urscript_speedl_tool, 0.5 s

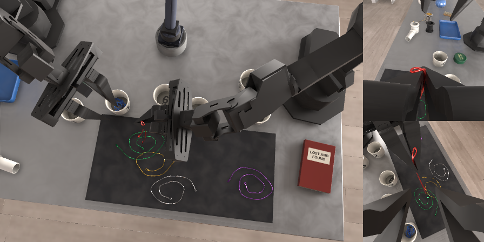R -145 501 148, 50 82 -27, -47 0 -88, 28. L -88 549 131, -85 53 5, 5 -1 100, 0. Camera 831, -1 97 24, 100 1 0

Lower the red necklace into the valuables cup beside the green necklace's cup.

speedl(in_tool([-0.062, -0.030, -0.044, 0.00, -0.26, 0.00]), a=5) # right
rq_move(147) # right
speedl(in_tool([-0.099, 0.065, -0.163, -0.18, -0.36, 0.15]), a=5) # left
rq_move(255) # left
